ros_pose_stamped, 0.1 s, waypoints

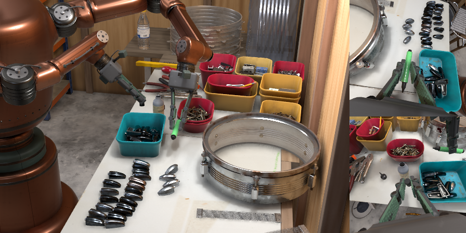R 384 415 107, 42 54 -73, 87 -47 15, 18. L 623 419 100, 32 -41 -85, -75 -66 3, 18. Camera 1869 -443 941, -73 50 -47, 56 83 0
right_pose: {position: {x: 0.3843, y: 0.4145, z: 0.1072}, orientation: {x: -0.785, y: -0.497, z: -0.348, w: 0.127}}
right_gripper: {position: 0.0178}
left_pose: {position: {x: 0.6227, y: 0.4195, z: 0.0997}, orientation: {x: 0.879, y: -0.393, z: 0.239, w: 0.126}}
left_gripper: {position: 0.0176}

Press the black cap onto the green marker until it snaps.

right_pose: {position: {x: 0.4133, y: 0.4141, z: 0.1500}, orientation: {x: -0.689, y: -0.607, z: -0.393, w: 0.054}}
right_gripper: {position: 0.0000}
left_pose: {position: {x: 0.6362, y: 0.4211, z: 0.1261}, orientation: {x: 0.950, y: -0.247, z: 0.171, w: 0.083}}
left_gripper: {position: 0.0000}
